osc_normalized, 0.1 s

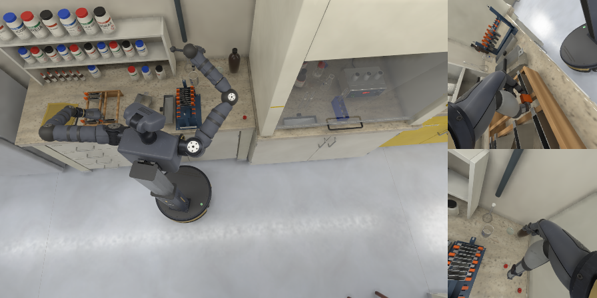R 599 -119 478, 0 0 -100, 100 0 0, 96, tips 15 -12 123, 21 106 124, 4 106 125, -13 107 122, -28 104 102. L 279 546 102, 23 6 -97, -25 97 0, 8, tips 16 -29 124, 16 -60 126, 7 -44 70, -10 -40 61, -21 -39 55. Base. Camera -382 -475 1690, 35 7 -93, 18 -98 -1

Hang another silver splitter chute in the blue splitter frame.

[0.000, 0.000, 0.000, 0.000, 0.000, 0.000, -1.00, 0.000, 0.000, 0.000, 0.000, 0.000, 0.000, 0.000, 0.000, 0.000, 0.000, 0.000, 0.000, 0.000, 0.000, 0.000, 0.001, 0.000, 0.019, 0.000, 0.000, 0.000, 1.00, 0.000, 0.000, 0.000, 0.000, 0.000, 0.000, 0.000, -0.001, -0.009, 0.000, 0.000, 0.000, 0.000, 0.000, 0.000, 0.000, 0.000, 0.000]
